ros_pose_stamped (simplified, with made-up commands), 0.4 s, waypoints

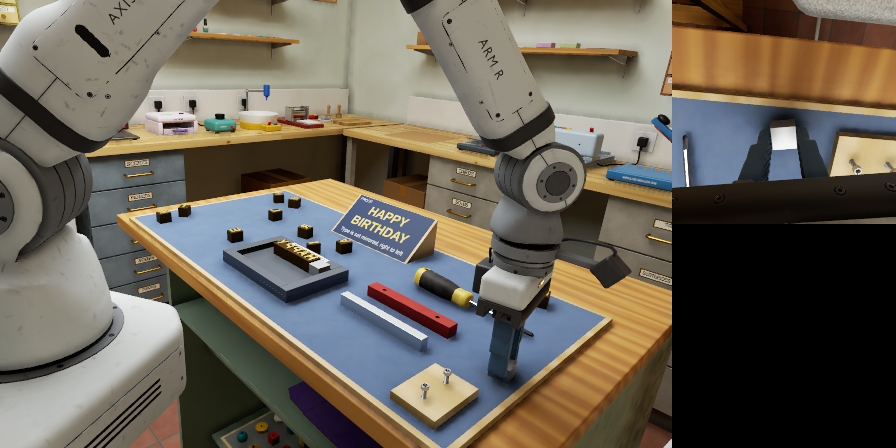R 266 -474 33, 0 -1 -100, -94 34 0, 25. Base. Camera -251 -420 360, 90 28 -33, 32 -95 5
pose: {position: {x: 0.2659, y: -0.4739, z: 0.0331}, orientation: {x: 0.576, y: -0.817, z: 0.003, w: 0.003}}
gripper: {position: 0.0247}
base: {forward: 0.0000, left: 0.0000, turn_left: 0.000}

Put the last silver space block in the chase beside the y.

pose: {position: {x: 0.2672, y: -0.4701, z: 0.0481}, orientation: {x: 0.576, y: -0.817, z: 0.003, w: 0.003}}
gripper: {position: 0.0187}
